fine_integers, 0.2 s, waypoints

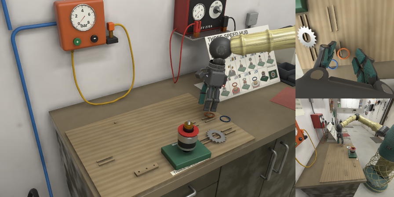R 655 -459 65, 1 20 -98, 69 -71 -14, 59. Camera 251 450 654, 53 -68 -51, -78 -62 1
65539,-45870,6499,-27455,-10948,-1221,5895

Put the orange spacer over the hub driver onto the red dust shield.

65557,-46172,6337,-28453,-8831,-1321,5896
